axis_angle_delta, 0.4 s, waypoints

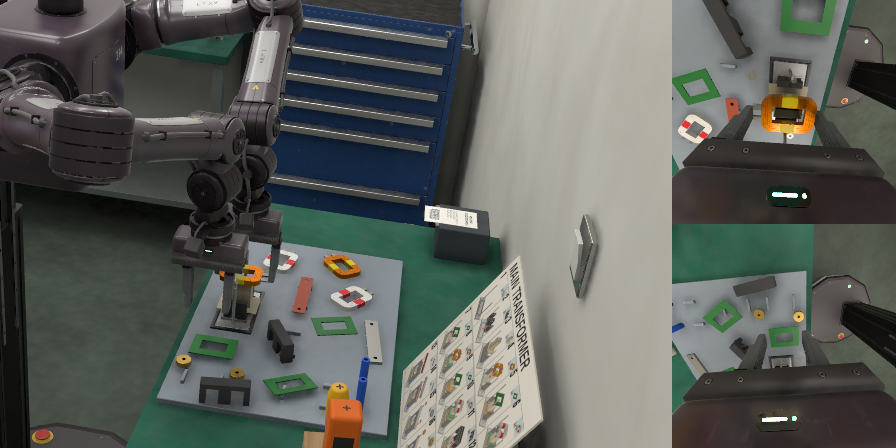R 362 -192 147, 0 0 -100, -100 -1 0, 51. L 388 6 97, 0 0 -100, -100 -1 0, 88. Base. Camera 618 -1462 975, -5 89 -46, 99 11 12

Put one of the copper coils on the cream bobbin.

right position: 0.0 0.0 0.0
left position: 0.0 0.0 -1.0; rotation: -0.92 0.30 0.26 0.2; gripper: 7.9
